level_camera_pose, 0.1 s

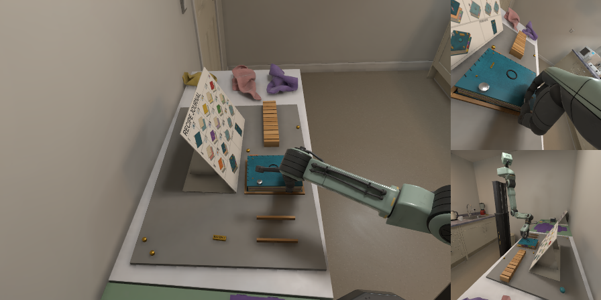R 156 772 666, 0 100 4, 33 -4 94, 3, tips 22 40 128, 25 70 131, 8 54 76, -13 52 67. Base. Camera 817, -6 67 74, 100 8 0
R539693416500600504533496594003t500500500i500500500m500500500r500500500 B500500500

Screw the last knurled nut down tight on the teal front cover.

R539693416502600502564497577000t503520489i503480488m500499501
